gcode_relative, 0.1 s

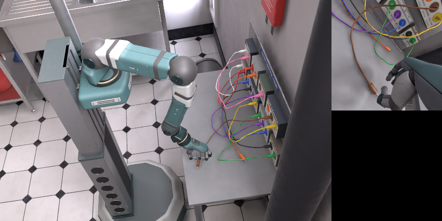R 384 -183 41, -5 -23 -97, 98 -21 0, 9, tips 18 30 106, 18 64 108, 6 43 75. Camera 326 -975 1359, -4 64 -76, 99 -9 -13

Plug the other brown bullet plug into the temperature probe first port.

G91 G1 X0.0 Y0.1 Z-2.3 A0.0 B0.0 C0.0 S8.6
